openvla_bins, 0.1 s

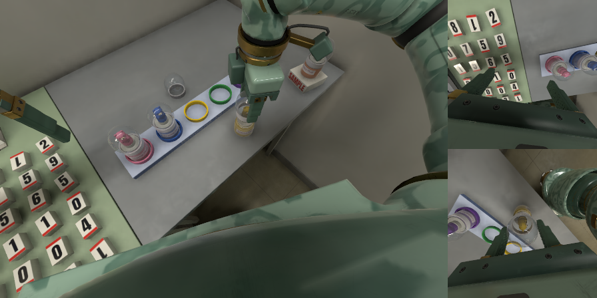R 53 -97 355, 0 40 92, 16 91 -39, 59. L -315 -7 253, 0 39 92, 96 -27 11, 110. Base. Camera 1192, 0 -40 -92

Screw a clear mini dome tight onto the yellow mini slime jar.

128 129 132 128 128 128 133 128 128 128 128 128 128 255 128 128 128
